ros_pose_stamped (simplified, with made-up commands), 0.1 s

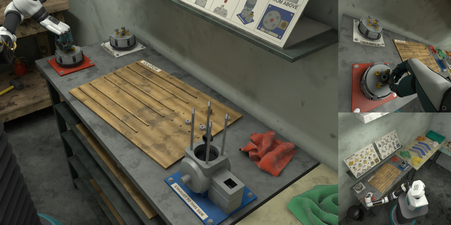R 536 -272 97, 0 1 -100, -11 -99 -1, 8, tips 13 36 124, 24 60 125, 6 57 124, -10 41 57, -22 41 52. Base. Camera -788 -652 759, 79 -4 -61, -5 -100 0
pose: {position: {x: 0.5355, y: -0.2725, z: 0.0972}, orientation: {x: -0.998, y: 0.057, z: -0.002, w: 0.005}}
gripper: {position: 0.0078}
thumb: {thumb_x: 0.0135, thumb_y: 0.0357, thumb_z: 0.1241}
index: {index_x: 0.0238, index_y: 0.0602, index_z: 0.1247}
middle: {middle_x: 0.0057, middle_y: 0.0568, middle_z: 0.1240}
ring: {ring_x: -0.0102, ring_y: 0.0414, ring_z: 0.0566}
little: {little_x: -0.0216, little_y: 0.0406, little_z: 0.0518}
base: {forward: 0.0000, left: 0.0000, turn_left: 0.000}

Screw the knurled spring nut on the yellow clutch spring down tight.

pose: {position: {x: 0.5378, y: -0.2736, z: 0.0985}, orientation: {x: -0.970, y: 0.242, z: -0.001, w: 0.000}}
gripper: {position: 0.0000}
thumb: {thumb_x: 0.0197, thumb_y: 0.0537, thumb_z: 0.1179}
index: {index_x: 0.0225, index_y: 0.0516, index_z: 0.1219}
middle: {middle_x: 0.0055, middle_y: 0.0512, middle_z: 0.1211}
ring: {ring_x: -0.0101, ring_y: 0.0432, ring_z: 0.0558}
little: {little_x: -0.0213, little_y: 0.0410, little_z: 0.0514}
base: {forward: 0.0000, left: -0.0001, turn_left: 0.000}
